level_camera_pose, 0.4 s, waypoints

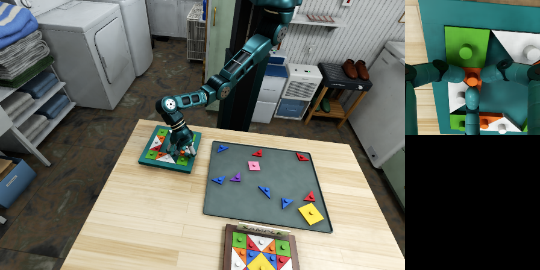R -62 705 549, 0 100 0, -80 0 61, 22, tips 0 -19 136, 17 10 136, -17 10 136. Base. Camera 732, 3 73 69, 100 -4 0
R485676387500600500420500561022t500500500i500500500m500500500 B500500500

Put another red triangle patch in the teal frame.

R486668384500600500424500565024t500499501m499500500
